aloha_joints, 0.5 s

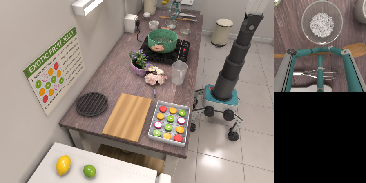R joints 61 55 -75 104 73 -84 84, 551 -301 63, -1 3 -100, 80 -60 -3, 5, tips 0 -7 198, 5 1 198, -13 8 199. Torso joints 500. Base. Camera 412 1464 808, 20 -69 -69, -96 -27 0
[1.067, 0.960, -1.309, 1.812, 1.280, -1.468, 1.471, 0.03, 0.000, -0.007, 0.198, 0.005, 0.001, 0.198, -0.013, 0.008, 0.199, 0.500, 0.000, 0.000, 0.000]

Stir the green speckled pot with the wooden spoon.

[0.993, 0.974, -1.341, 1.781, 1.173, -1.369, 1.405, 0.00, 0.000, 0.001, 0.196, -0.007, -0.004, 0.193, 0.001, -0.003, 0.193, 0.500, 0.000, 0.000, 0.000]
